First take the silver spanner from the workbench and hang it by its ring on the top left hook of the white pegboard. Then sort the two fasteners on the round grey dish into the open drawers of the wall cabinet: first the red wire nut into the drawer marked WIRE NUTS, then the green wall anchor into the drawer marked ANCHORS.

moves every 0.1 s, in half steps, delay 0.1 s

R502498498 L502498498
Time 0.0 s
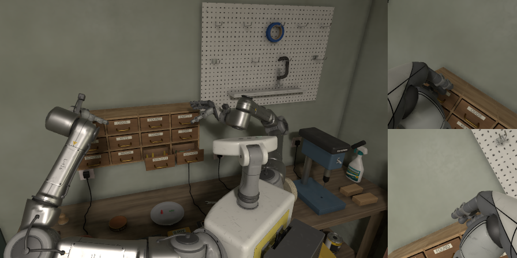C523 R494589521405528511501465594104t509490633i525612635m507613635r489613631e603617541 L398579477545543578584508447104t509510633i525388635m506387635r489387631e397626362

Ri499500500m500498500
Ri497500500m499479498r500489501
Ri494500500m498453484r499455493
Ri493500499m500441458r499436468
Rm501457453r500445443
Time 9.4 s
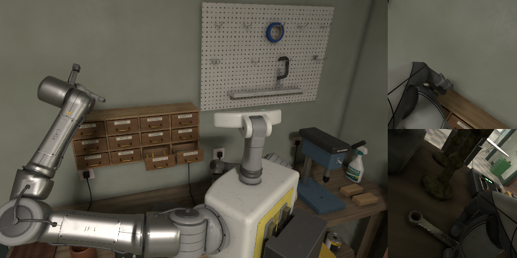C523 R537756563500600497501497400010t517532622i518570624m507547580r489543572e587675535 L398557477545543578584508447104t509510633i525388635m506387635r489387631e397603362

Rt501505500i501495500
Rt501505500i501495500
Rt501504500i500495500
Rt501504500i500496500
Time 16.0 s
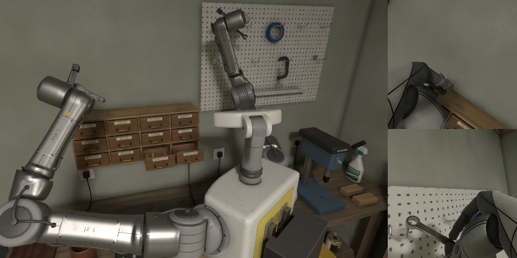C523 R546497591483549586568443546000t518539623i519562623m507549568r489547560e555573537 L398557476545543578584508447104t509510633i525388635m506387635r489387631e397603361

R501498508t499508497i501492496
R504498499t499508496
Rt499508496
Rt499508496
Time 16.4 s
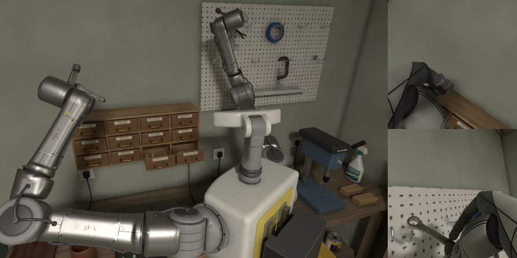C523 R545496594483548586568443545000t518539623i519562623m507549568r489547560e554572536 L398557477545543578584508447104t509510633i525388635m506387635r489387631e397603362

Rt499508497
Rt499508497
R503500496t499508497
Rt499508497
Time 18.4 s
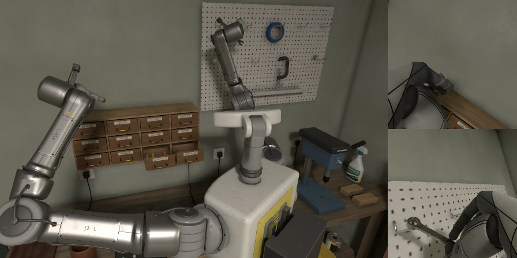C523 R544504598477538590571443542000t518539623i519562624m507549568r489547560e557585542 L398557477545543578584508447104t509510633i525388635m506387635r489387631e397603361

R495514503513504510500t499508497
R495512505516504513500t499508497
R492516509518506515500t499508497
R490516511517508519500t499508497
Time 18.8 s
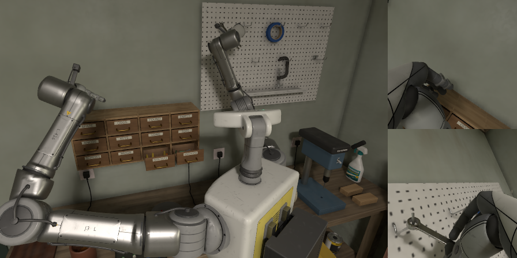C523 R543507600477526594577446534000t518540623i519562624m507549568r489547560e558592545 L398557477545543578584508447104t509510633i525388635m506387635r489387631e397603362

R488516512517508521500t499508497
R484516512516508525500t499508497
R482514511518508529500t499508497
R478514513517508531500t499508497
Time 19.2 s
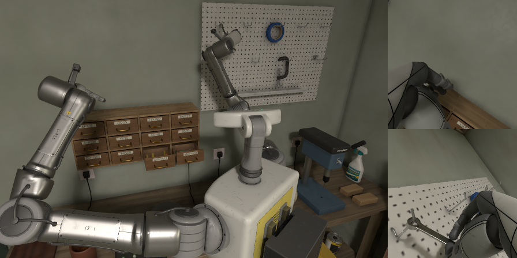C523 R539510603480510597587457523000t518540623i519562624m507549568r489547560e555599547 L398557477545543578584508447104t509510633i525388635m506387635r489387631e397603362

R477514515515508531500t499508497e472516497
R477512515515508531500t499508497e472514495
R482508513516508529500t499508497e470506495
R484508514514506525500t499508497
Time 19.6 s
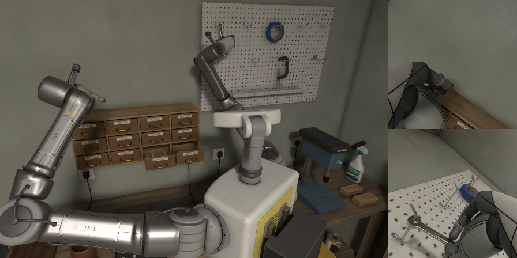C523 R534513607485494599596476513000t518540623i519562624m507549568r489547560e550603546 L398557477545543578584508447104t509510633i525388635m506387635r489387631e397603361

R488508514511504520500t499508497
R490506513510502516500t499508497
R492506509508500511500t499508497
R497504506505500507500t499508497
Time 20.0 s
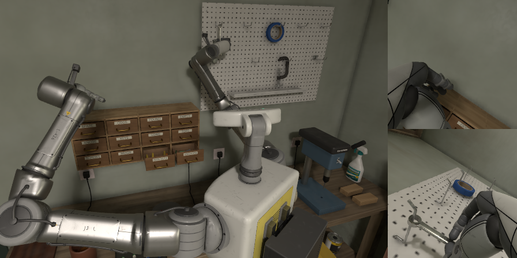C523 R531514610489483598599489509000t518540622i519562624m507549568r489547560e545604545 L398557477545543578584508447104t509510633i525388635m506387635r489387631e397603361

R501504504t499507497
Rt499507497
Rt499507497
Rt499507497i502492495
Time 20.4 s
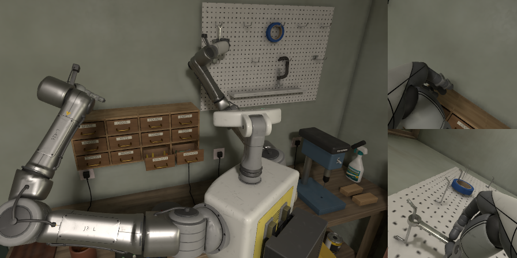C523 R530514611490481598599491509000t518540622i519562624m507549568r489547560e544605545 L398557476545543578584508447104t509510633i525388635m506387635r489387631e397603361

Rt498506499i501494498
Rt496497506i499505507m500499502
Rt494478513i497527513m500499505r500499503
R504500499500500500500t492459512i497541511m500500507r500497507
Rt493459506i499539504m500501508r500499507
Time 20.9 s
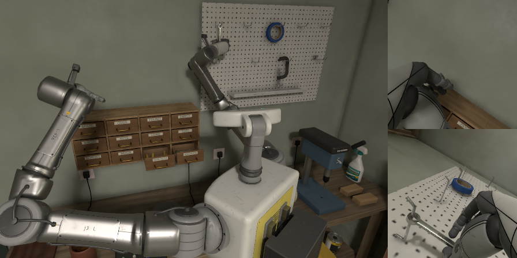C523 R530515611490481598599491509017t515530632i517578635m507548571r489546562e544605545 L398557477545543578584508447104t509510633i525388635m506387635r489387631e397603361

Rt496472499m500500507r500499506
Rt498484497i501511497m500499505r500499505
R503498496i500506498
hold
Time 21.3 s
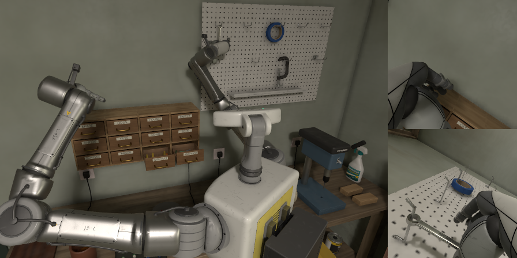C523 R531514611490481598599491509069t509493634i517608636m507548579r489544570e545605545 L398557477545543578584508447104t509510633i525388635m506387635r489387631e397603361

R506500489t501504500i500498500
R513502470t501508500i500495500
R519508448t502511501i500492500
R523516431t502510500i500495499
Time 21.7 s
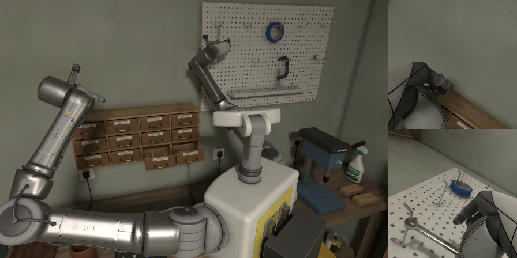C523 R532515607490481598599491509061t510497634i517602637m507547580r489543571e545606546 L398557477545543578584508447104t509510633i525388635m506387635r489387631e397603361

R523534423t502510500e517542509
R517558420501500496500t502511500i500496499
R498576427504500487500t502511500i500493499
R472590437508500475500t502511500i500490499
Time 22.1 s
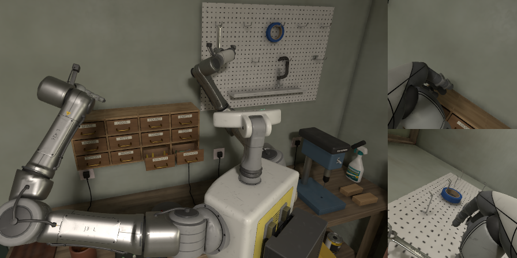C523 R535525590488480597599488510046t512510634i517597636m507547580r489543571e549615548 L398557476545543578584508447104t509510633i525388635m506387635r489387631e397603361

R453598442511498467500t502510500i500489500e536596504
R442602444514496462500t502509500i500489500e545592499
R438602445515496460500t501508500i499489500e549586496
R440602444515494460500t501507500i500489500e554576495
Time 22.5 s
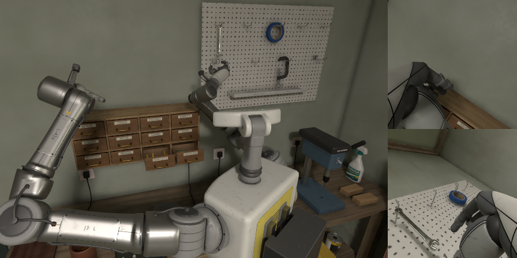C523 R524546578480475595592463509027t514522634i517583635m507547580r489543571e557635549 L398557477545543578584508447104t509510633i525388635m506387635r489387631e397603361

R442602444513492458500t501506500i500494500e554570491
R442602444513492456500t500501500i500496500e555562489
R444602446513490458500t500502500i500496500e555554487
R446606447511488455500t499500500i500498500e555550485
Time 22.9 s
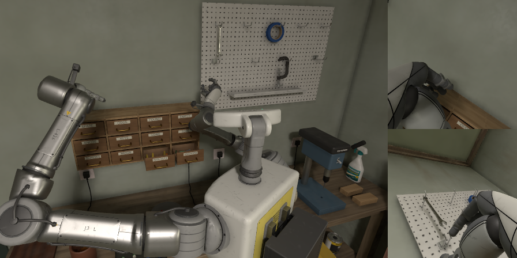C523 R510568565467473591576435508018t515527634i516575635m507547580r489543571e569650547 L398557477545543578584508447104t509510633i525388635m506387635r489387631e397603361

R448604445509488455500t500506499i501494499m500500499r500500498e555538487
R451604443509486455500t500501500i500499500m500500501r500500501e555532487
R452606444509484455500t500502500i500497500m500500501r500500501e551530484
R454608444510484453500t500505499i500495499m500500499r500500499e551522486
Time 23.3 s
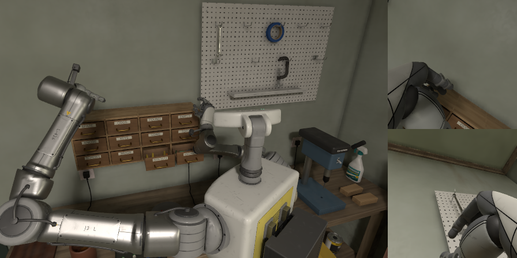C523 R498591553451480585550413508013t515530634i517571635m507547580r489543571e581658544 L398557477545543578584508447104t509510633i525388635m506387635r489387631e397603361

R456608446510484453500t500499500i499500500m499500500r500501500e547516487
R458608447508482453500r500500501e542510489
R460610447506482452500i499504501m500500501r500500501e538508490
R464610447506480450500t500499501e536502490
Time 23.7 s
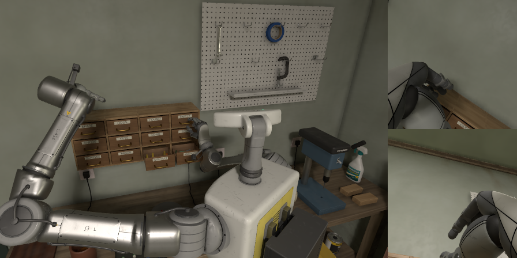C523 R488615541437494578517402506013t515530634i516571635m506547580r489544571e590663541 L398557477545543578584508447104t509510633i525388635m506387635r489387631e397603362

R466612448506480450500i500501500e532500493
R468612448504480450500e523498494
R470614450502480450500e519498497
R473616453500480451500e512496498
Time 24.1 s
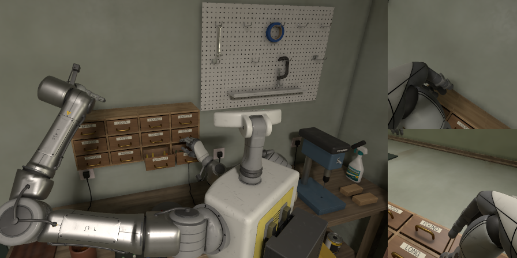C523 R480640530429515569480402501014t515529634i516572635m507547580r489543571e596664539 L398557477545543578584508447104t509510633i525388635m506387635r489387631e397603362

R475616455498480451500e504498501
R474618459496480449500e496498501
R471618465494482448500e485498506
R468620474492482448500e474494508
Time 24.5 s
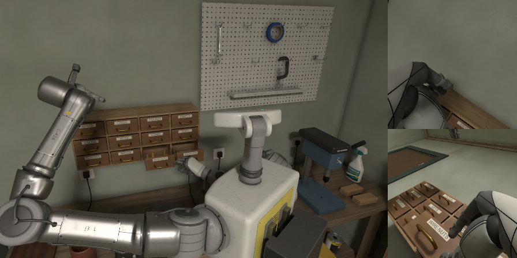C523 R474667521431542559447416497014t515529635i516572635m507547580r489543571e597664539 L398557477545543578584508447104t509510633i525388635m506387635r489387631e397603362

R463620488490486448500e464494512
R459618503488490447500e449488516
R455616517488492449500e436480520
R451614526486494449500e426476520
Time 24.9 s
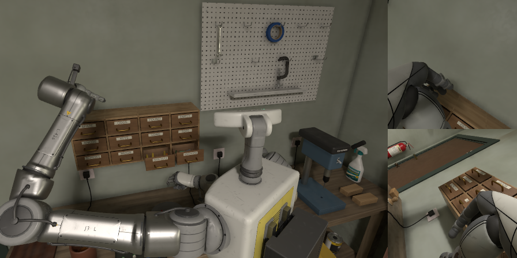C523 R466694519447569549419441496014t515529635i516572635m507547580r489543571e589664540 L398557477545543578584508447104t509510633i525388635m506387635r489387631e397603362

R450612534486496449500e416472519
R450610543486498449500
R452604545486500451500
R455592541487502455500
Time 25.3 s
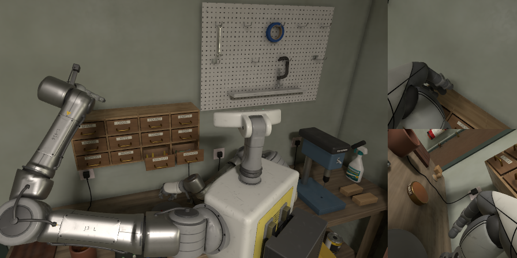C523 R456721527476588540403475498014t515529635i516572635m507547580r489543571e572659544 L398557477545543578584508447104t509510633i525388635m506387635r489387631e397603362

R464574535490502464500e407472497
R476550524494502475500
R488526514496502485500
R497508506
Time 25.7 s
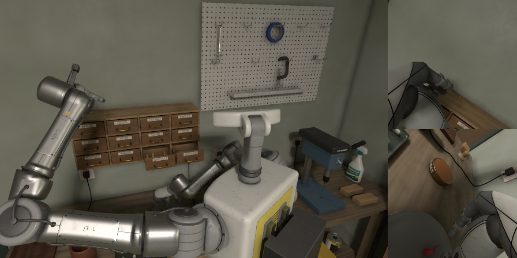C523 R449736534499594534400499500014t515529635i516572635m507547580r489543571e554654543 L398557477545543578584508447104t509510633i525388635m506387635r489387631e397603361

hold
hold
hold
hold
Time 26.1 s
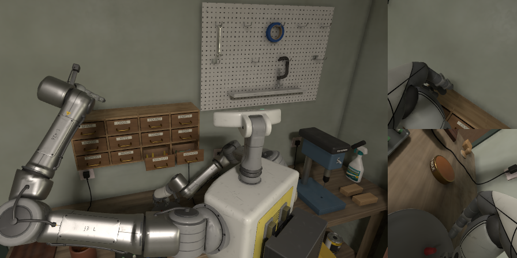C523 R449736534500594534400500501014t515529635i516572635m507547580r489543571e552654543 L398557476545543578584508447104t509510633i525388635m506387635r489387631e397603361

hold
R504500503
R504502503
hold
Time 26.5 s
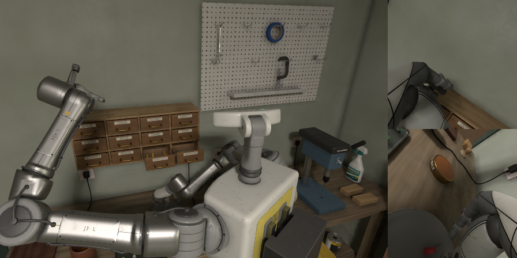C523 R449737535500594534400500501014t515529635i516572635m507547580r489543571e552654543 L398557477545543578584508447104t509510633i525388635m506387635r489387631e397603361

hold
hold
R500514500
R499532504
R501544506
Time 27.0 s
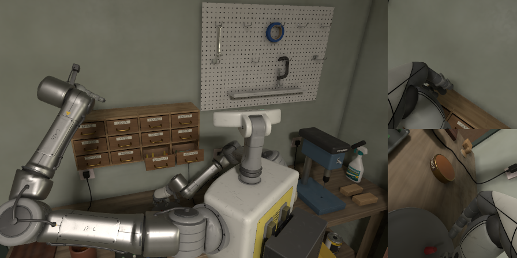C523 R449738535500594534400500501014t515529635i516572635m507547580r489543571e552655543 L398557477545543578584508447104t509510633i525388635m506387635r489387631e397603361

R503548509
R501540506
R503528507
R503512505
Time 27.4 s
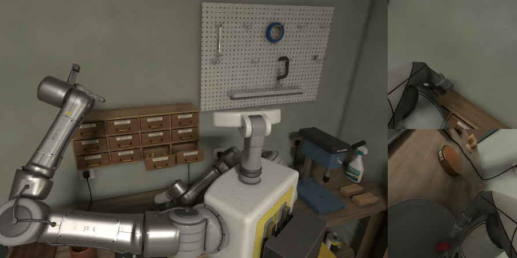C523 R449748536501594534400500501014t515529635i516572635m507547580r489543571e551662540 L398557477545543578584508447104t509510633i525388635m506387635r489387631e397603361

hold
R502498498
hold
hold
hold
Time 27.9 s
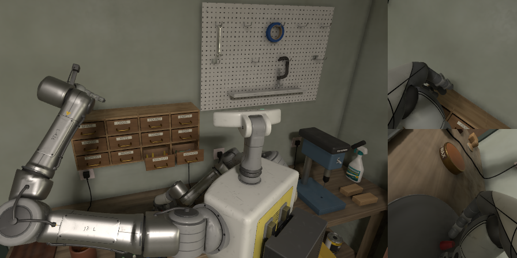C523 R449750537500594534400500501014t515529635i516572635m507547580r489543571e551663539 L398557477545543578584508447104t509510633i525388635m506387635r489387631e397603361

Rt501504500i500497500
Rt501506500i500496500
Rt501506500i500496500
Rt501505500i500496500
Rt501505500i500496500
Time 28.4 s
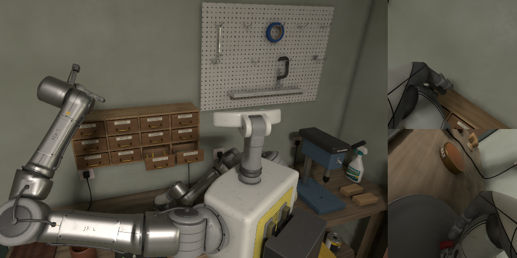C523 R449750537500594534400500501006t516535635i517568635m507547580r489543571e551663539 L398557477545543578584508447104t509510633i525388635m506387635r489387631e397603361

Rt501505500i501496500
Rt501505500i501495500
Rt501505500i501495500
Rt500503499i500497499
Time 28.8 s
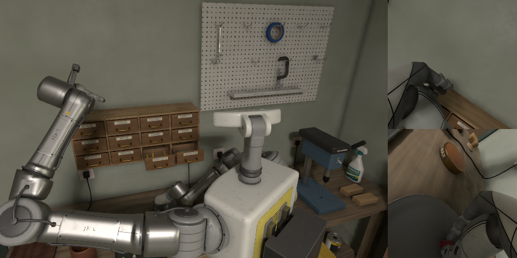C523 R449750537500594534400500501000t517539635i517564636m507547580r489543571e551663539 L398557477545543578584508447104t509510633i525388635m506387635r489387631e397603361

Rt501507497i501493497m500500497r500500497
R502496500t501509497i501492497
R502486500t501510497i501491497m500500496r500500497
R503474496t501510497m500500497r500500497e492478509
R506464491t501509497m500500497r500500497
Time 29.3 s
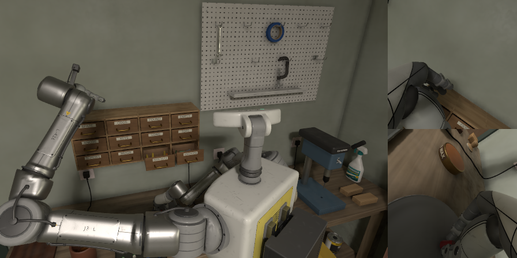C523 R448749537500594534400500501000t517540634i517563635m507547577r489544568e551662540 L398557477545543578584508447104t509510633i525388635m506387635r489387631e397603361

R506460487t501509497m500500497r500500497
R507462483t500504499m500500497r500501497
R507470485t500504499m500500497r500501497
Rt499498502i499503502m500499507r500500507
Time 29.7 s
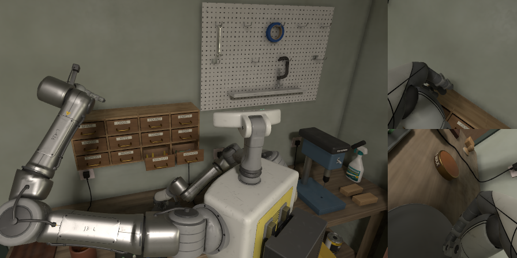C523 R449741534500594534400500501000t518546633i518558634m507548573r489544565e552657542 L398557477545543578584508447104t509510633i525388635m506387635r489387631e397603361

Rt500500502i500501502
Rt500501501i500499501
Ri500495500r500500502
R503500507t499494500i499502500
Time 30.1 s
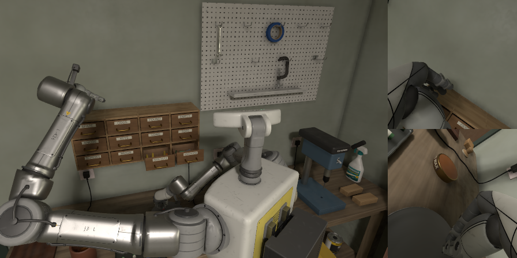C523 R450739534500594534400500501000t518545635i518560636m507546580r489544571e552656543 L398557477545543578584508447104t509510633i525388635m506387635r489387631e397603361

R503506521t498491500i499506500
R502512535t498488499i499510499
R503514541t498489500i499511500
R504516539t499493500
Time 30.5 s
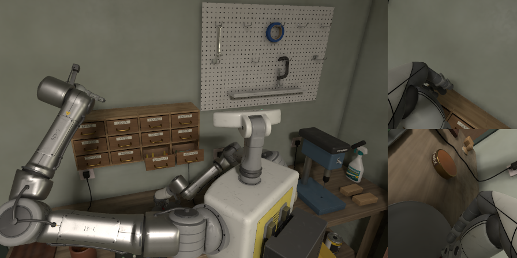C523 R450741538500594534400500501002t516537635i517564636m507547580r489544571e553656543 L398557476545543578584508447104t509510633i525388635m506387635r489387631e397603361

R503520531
R503522521
R504522515
R505522509
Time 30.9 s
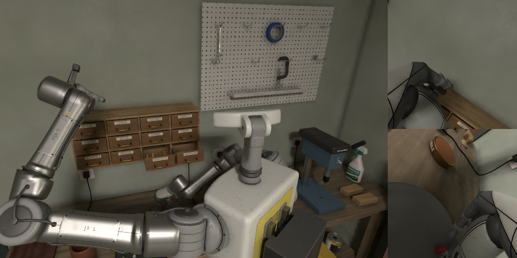C523 R450746545500594534400500501012t515530635i516571636m507547580r489544571e553658542 L398557477545543578584508447104t509510633i525388635m506387635r489387631e397603361

R503520507
R501512504
hold
R502500498
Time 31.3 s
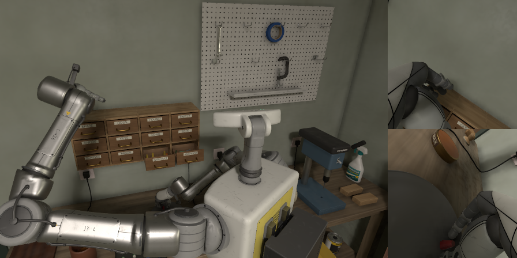C523 R450750547500594534400500501012t515530635i516571636m507547580r489544571e553661541 L398557477545543578584508447104t509510633i525388635m506387635r489387631e397603361

hold
hold
Rt501506500i500496500
Rt501507500i500494500
Rt501507500
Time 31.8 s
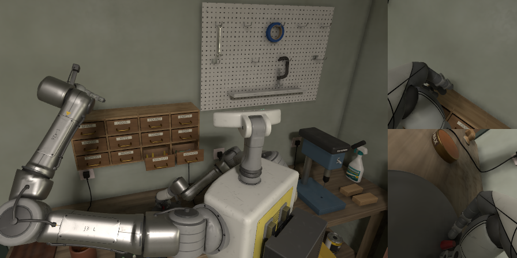C523 R450750547500594534400500501009t516533635i516569636m507547580r489544571e553662540 L398557477545543578584508447104t509510633i525388635m506387635r489387631e397603361

Rt501506500i501494500
Rt501505500i501494500
Rt501505500i501494500
Rt500504498i500496498m500500499
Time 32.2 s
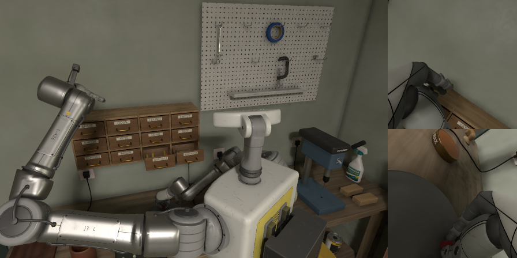C523 R450750547500594534400500501001t516538635i517564636m507547580r489544571e553662540 L398557477545543578584508447104t509510633i525388635m506387635r489387631e397603361

Rt501509497i501492497m500500497r500500497
Rt501510496i501491496m500500496
Rt501510497i502490497r500500497
Rt501510497m500500497r500500497
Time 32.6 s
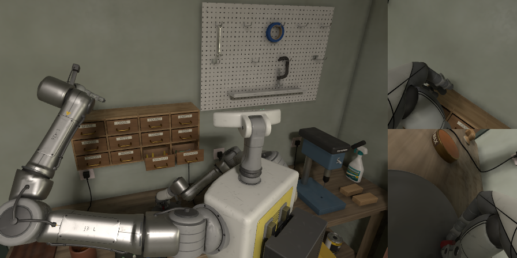C523 R450750547500594534400500501000t517539634i517563636m507547577r489544569e553662540 L398557477545543578584508447104t509510633i525388635m506387635r489387631e397603361

Rt501509497m500500497r500500497
Rt501509497m500500497r500500497
Rt501509497m500500497r500501497
hold
R502490500t501509497m500500497r500501497
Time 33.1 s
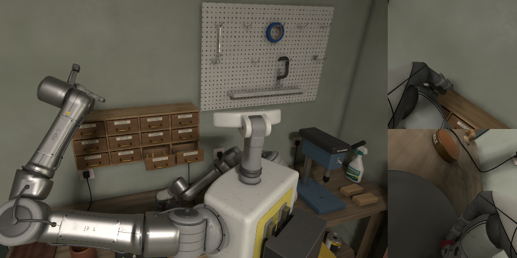C523 R450750547500594534400500501000t517539634i518563636m507547573r489544565e553662540 L398557477545543578584508447104t509510633i525388635m506387635r489387631e397603361

R502480498e493480507
R505468493t501509497m500500497r500501497
R506460489
R507460485t501509498m500501498r500501499
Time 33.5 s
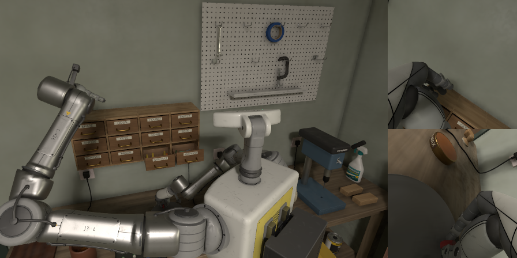C523 R450747547500594534400500501000t517539634i518563636m507547570r489545562e553658542 L398557477545543578584508447104t509510633i525388635m506387635r489387631e397603361

R505464483
R504478488
hold
hold
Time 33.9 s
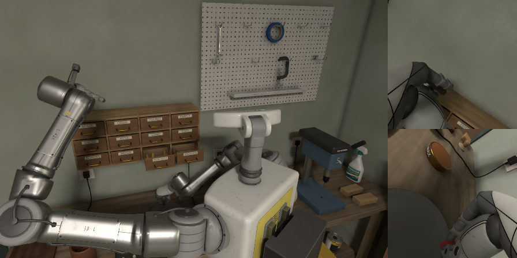C523 R451740544500594534400500501000t517539635i518563636m507548569r489546561e554654544 L398557477545543578584508447104t509510633i525388635m506387635r489387631e397603361

hold
R505486485502498500500
R508470465506498499500
R511448443510496500500
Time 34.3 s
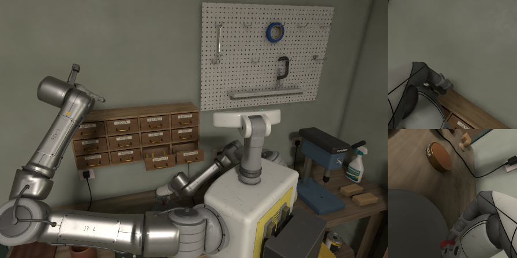C523 R451739543500594534400500500000t517539635i518563636m507548569r489546561e555653544 L398557477545543578584508447104t509510633i525388635m506387635r489387631e397603361

R512432429512494498500
R508416426513494496500e472452508
R504404426509492493500e463440506
R499398431506492491500e461428506
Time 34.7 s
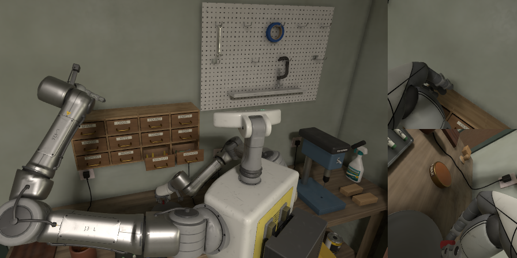C523 R453725529499591542400501497000t517539635i518563636m507548569r489546561e553647546 L398557477545543578584508447104t509510633i525388635m506387635r489387631e397603361

R498394437502490490500e459420503
R499388443500490490500e465412502
R500384449498488489500e470406499
R499380457495486491500e480402497 Le499502506
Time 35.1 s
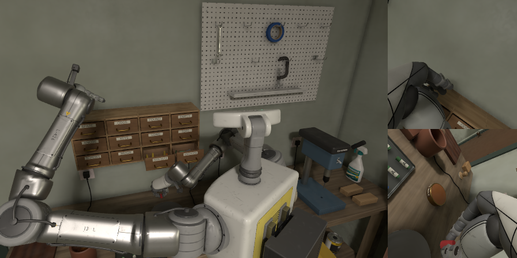C523 R452702515501589545401507489000t517539635i518563636m507548569r489546561e546631547 L398557477545543578584508447104t509510633i525388635m506387635r489387631e397603361

R499378467495486493500e493398495
R501376484495488495500
R502374500492488497500
R501376520492490501500
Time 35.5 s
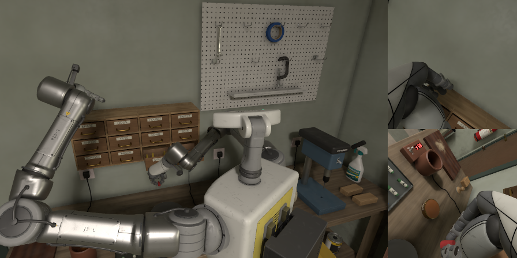C523 R452676508501591542403511479000t517539635i518563636m507548569r489546561e545609546 L398557476545543578584508447104t509510633i525388635m506387635r489387631e397603362

R502380537491490503500
R501390557491492505500e554436495
R498404575491492507500
R496430586491494507500
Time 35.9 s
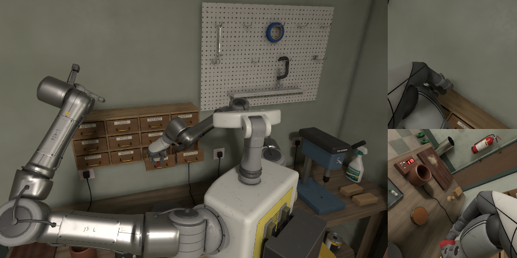C523 R451651516497593537405508471000t517539635i518563636m507548569r489546561e556593545 L398557476545543578584508447104t509510633i525388635m506387635r489387631e397603362

R494456588493496507500
R494478572497498506500
R498490548499498504500
R500496522
